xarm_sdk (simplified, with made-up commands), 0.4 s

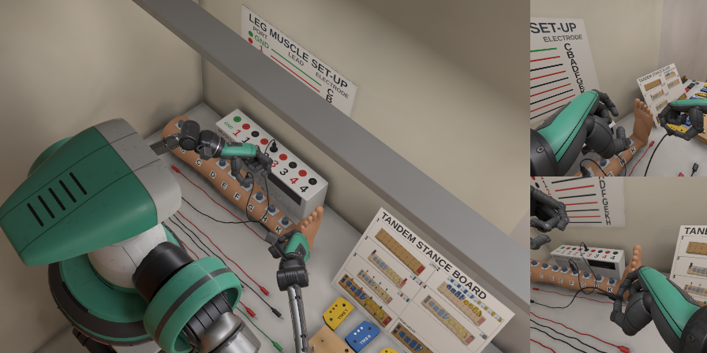R 373 -101 1023, 0 66 -75, 100 0 0, 1, tips 18 34 106, 19 56 108, 7 45 63, -10 42 56, -22 42 51. L 421 30 1128, 3 -61 -79, -89 34 -30, 12, tips 18 -28 106, 17 -66 108, 7 -43 74, -10 -40 66, -22 -39 59. Base. Camera -256 -584 2420, 44 38 -81, 71 -70 6
right.set_servo_cartesian([372.6, -100.9, 1023.3, -180.0, -41.1, 90.0])
right.set_gripper_position(9)
right.move_thumb(17.6, 34.2, 106.3)
right.move_index(18.8, 55.6, 108.3)
right.move_middle(6.7, 44.7, 62.8)
right.move_ring(-10.1, 42.4, 55.9)
right.move_little(-21.9, 41.7, 50.9)
left.set_servo_cartesian([421.2, 29.8, 1128.1, -159.4, -32.2, -121.9])
left.set_gripper_position(103)
left.move_thumb(17.8, -28.1, 106.1)
left.move_index(17.4, -66.0, 107.8)
left.move_middle(6.7, -43.4, 73.9)
left.move_ring(-9.8, -40.3, 65.9)
left.move_little(-21.7, -39.3, 59.0)
base.move(0.0, 0.0, 0.0)

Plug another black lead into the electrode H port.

right.set_servo_cartesian([379.8, -54.5, 1067.8, -179.8, -54.2, 89.8])
right.set_gripper_position(1)
right.move_thumb(17.9, 39.9, 103.2)
right.move_index(20.0, 49.5, 104.7)
right.move_middle(6.8, 44.7, 62.7)
right.move_ring(-10.1, 43.4, 55.5)
right.move_little(-21.4, 41.6, 51.0)
left.set_servo_cartesian([386.0, -27.8, 1104.3, -157.7, -33.2, -126.1])
left.set_gripper_position(102)
left.move_thumb(17.8, -28.2, 106.0)
left.move_index(17.2, -66.1, 107.9)
left.move_middle(6.7, -43.8, 73.4)
left.move_ring(-9.9, -40.4, 66.1)
left.move_little(-21.4, -39.3, 58.5)
